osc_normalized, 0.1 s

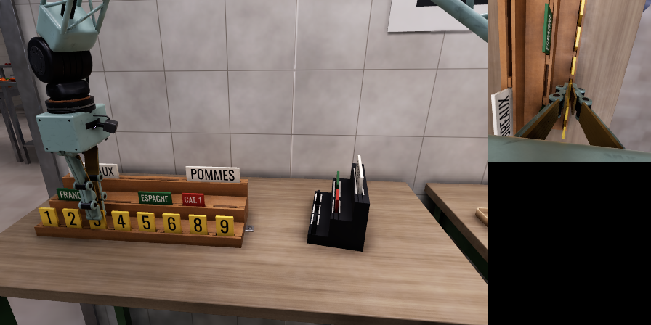R 629 624 77, 0 0 -100, -95 30 0, 6. Base. Camera -74 387 455, 91 -16 -38, -18 -98 -2

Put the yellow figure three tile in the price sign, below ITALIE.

[0.000, 0.000, 0.000, 0.000, 0.000, 0.000, 1.00, 0.000, 0.000, 0.000]
